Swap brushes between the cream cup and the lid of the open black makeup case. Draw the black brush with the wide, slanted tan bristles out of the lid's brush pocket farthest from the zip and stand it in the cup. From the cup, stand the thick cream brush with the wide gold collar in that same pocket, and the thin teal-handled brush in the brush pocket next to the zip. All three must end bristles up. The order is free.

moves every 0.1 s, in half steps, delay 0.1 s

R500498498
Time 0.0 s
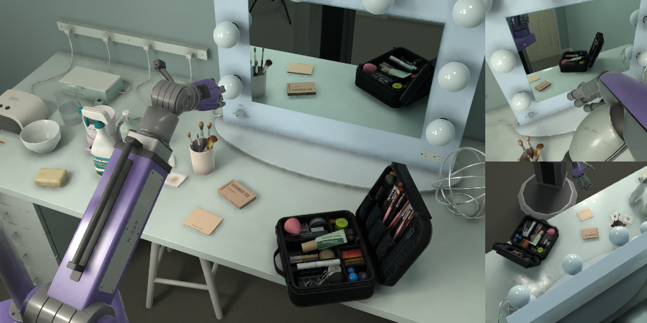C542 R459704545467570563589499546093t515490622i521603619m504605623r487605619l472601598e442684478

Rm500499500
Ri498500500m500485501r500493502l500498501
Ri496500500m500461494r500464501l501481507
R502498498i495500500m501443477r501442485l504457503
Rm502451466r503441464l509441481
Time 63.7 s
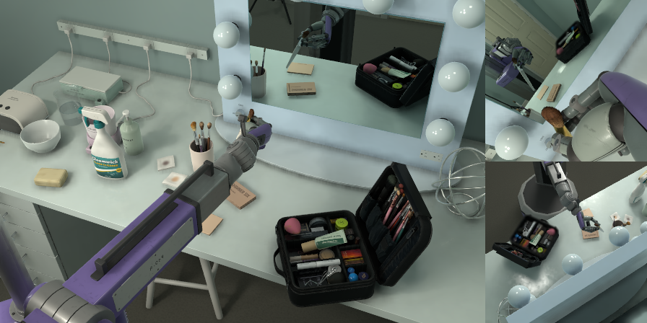C542 R493752580462519591591528532006t515536622i523556621m507558623r492528564l483531557e472737503

R553476465479534497500
R553476465480534499500
R553480463480534499500i500498500m499493497
R555480462480534499500
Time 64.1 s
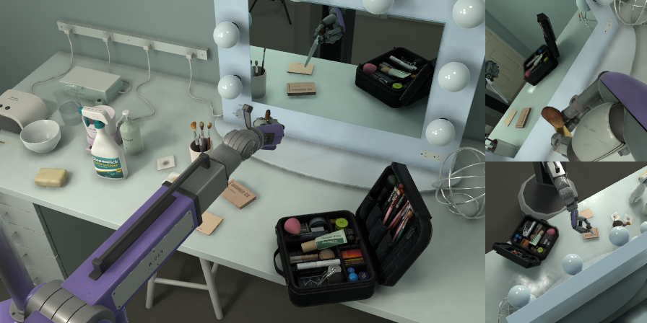C542 R505748573484533593595530506006t515536622i523556621m507558623r492528564l483531557e471728502

R555480464480534499500
R555480464480536499500
R557480464482536499500
R558482462484536501500
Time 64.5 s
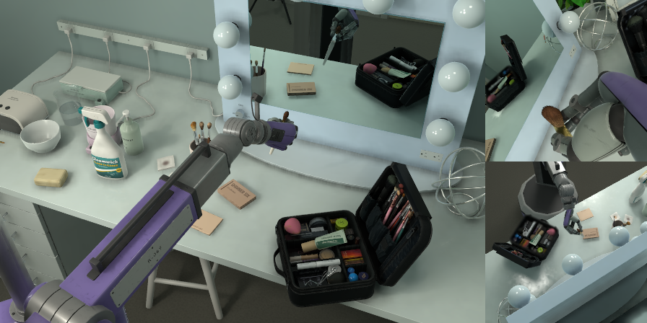C542 R517745565506546589594528479006t515536622i524556622m507558623r492528564l483531557e473719504

R558484462486538500500
R560484461486538500500
R563486463488538500500
R562488461489538498500
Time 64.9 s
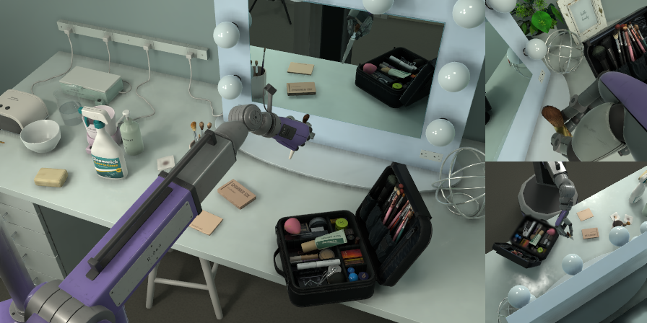C542 R530741557528555579584525453006t515536622i524556622m507558623r492528564l483531557e477714508

R562488461489538496500
R564488461491538495500
R564490461491540495500
R564492461493540495500
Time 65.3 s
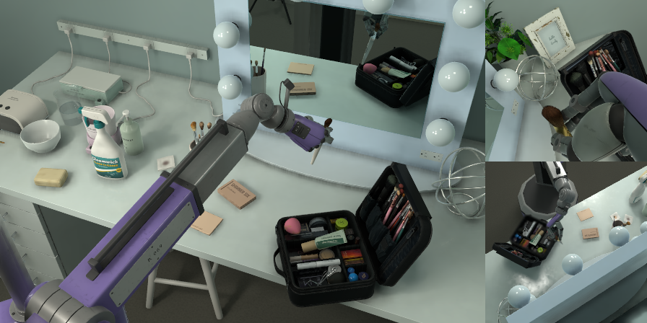C542 R544739548549559565569519430006t515536622i524556622m507558623r492528564l483531557e485711513

R563492463491538493500
R563494463491538493500
R563494463489538494500
R563496463489536494500
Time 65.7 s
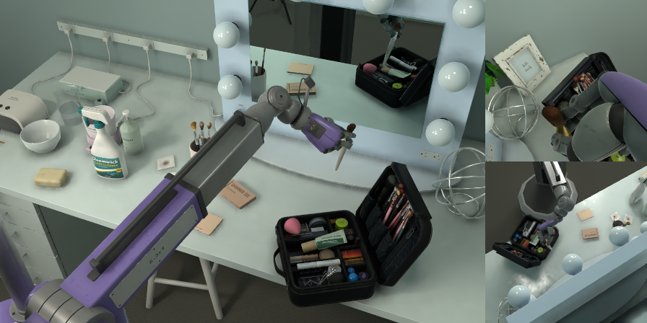C542 R559737540566559545548512413006t515536622i524556622m507558623r492528564l483531557e495711520

R561496465487536496500
R556496468488534498500
R541494477491524497500
R526496484494516499500
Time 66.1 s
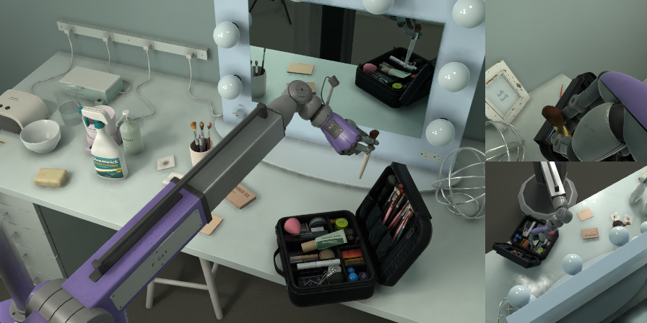C542 R572737532577560522525503403006t515536622i524556622m507558623r492528564l483531557e508711528

R512496490
hold
hold
hold
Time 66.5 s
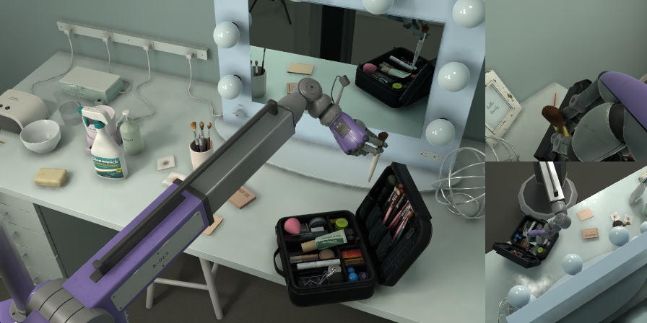C542 R575736530578561515518500402006t515536622i524556622m507558623r492528564l483531557e513712530

Rt501510497i499497499m499492496
hold
R497498496
hold
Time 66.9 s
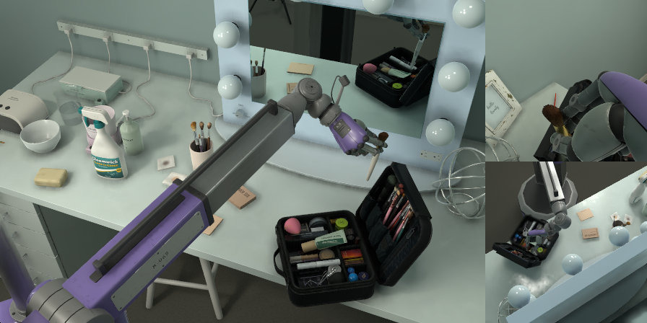C542 R575736530578560515518500402006t516536622i524556622m506557623r492528564l483531557e513712530

hold
hold
R508504497498500500500
R517514495494500503500
R530524495492500503500
